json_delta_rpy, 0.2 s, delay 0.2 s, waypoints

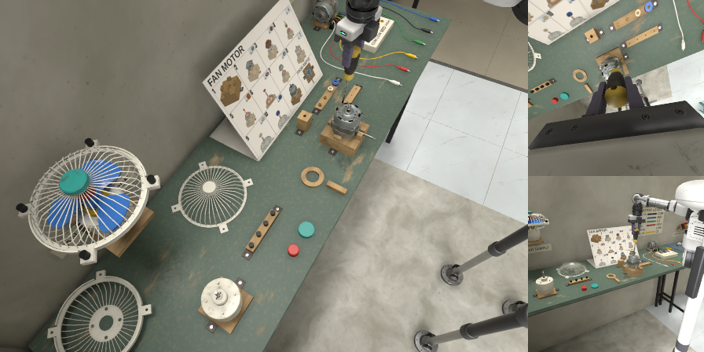R 780 -90 286, 0 0 -100, -21 -98 0, 31. Base. Camera 563 596 913, 31 -39 -87, -84 -53 -6

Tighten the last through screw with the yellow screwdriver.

{"arm": {"position": {"x": -7.3, "y": -2.9, "z": 18.7}, "rotation": {"roll": -0.2, "pitch": 0.2, "yaw": 45.0}, "grip": 0.19}, "base": {"forward": 0.0, "left": 0.2, "turn_left": 0.0}}
